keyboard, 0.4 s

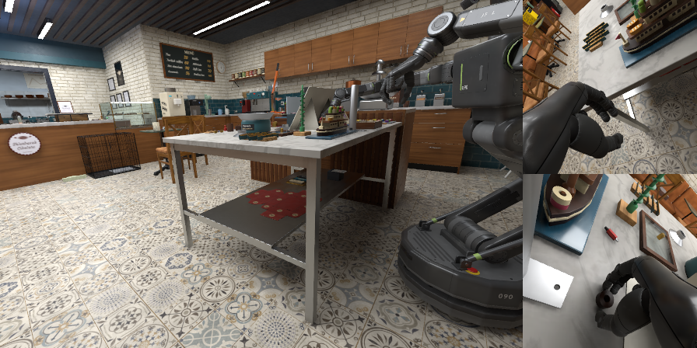R 427 118 1434, -1 100 0, -79 0 -61, 35, tips 15 21 124, 24 71 125, 7 70 125, -10 40 66, -21 39 60. L 473 -17 822, 0 100 0, 87 0 -50, 25, tips 15 -27 125, 24 -67 125, 6 -67 125, -10 -41 66, -22 -39 59. Base. Camera 934, -1 27 96, 100 4 0

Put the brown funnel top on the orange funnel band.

R> x12 thumb 0 3 0 index 0 -6 0 middle 0 -6 0
